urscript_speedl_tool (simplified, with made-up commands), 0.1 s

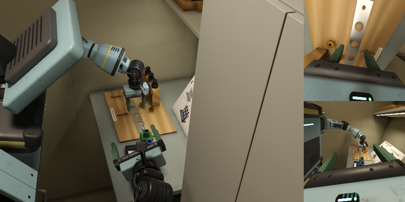R -36 671 708, -26 7 96, 90 -34 26, 110. L -54 1017 1290, 0 100 -1, -95 0 -30, 62. Base. Camera 1081, 1 60 80, 100 -2 0

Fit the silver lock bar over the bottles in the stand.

right: speedl(in_tool([0.000, 0.000, 0.000, 0.00, 0.00, 0.00]), a=5)
right: rq_move(0)
left: speedl(in_tool([0.003, 0.003, 0.061, 0.00, 0.00, 0.00]), a=5)
left: rq_move(130)
set_base([0.000, 0.000, 0.00])
